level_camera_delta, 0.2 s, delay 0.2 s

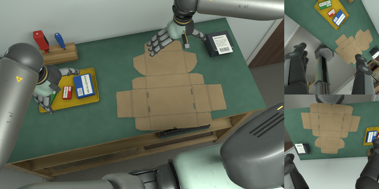R 131 783 554, 0 100 0, -98 0 -22, 126, tips 0 -102 125, 23 101 129, 0 101 129, -23 101 129. L -263 729 347, 8 98 18, 62 -19 76, 126, tips 0 76 145, 23 -74 147, 0 -74 147, -23 -74 147. Base. Camera 2004, 0 91 41, 100 0 0

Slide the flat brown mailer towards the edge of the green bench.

R500500500t500500500i500501499m500501499r500501499 L455524505508438478500 B500500500
